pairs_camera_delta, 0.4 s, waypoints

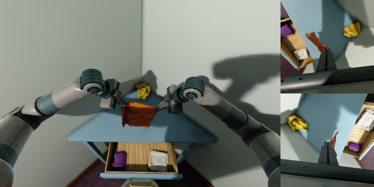R 104 82 673, -38 39 84, -5 90 -44, 2. L -86 57 648, 32 39 87, 10 -92 37, 2. Base. Head 0 49. Camera 1596, 0 -66 -75

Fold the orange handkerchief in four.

R: position x=+2 y=-22 z=-21 rotation rx=+2.8 ry=+7.8 rz=-5.8 grip=-2 | L: position x=-12 y=+2 z=+6 rotation rx=-1.3 ry=+0.1 rz=-0.1 grip=-2 | base forward=+0 left=+0 turn_left=+0.0
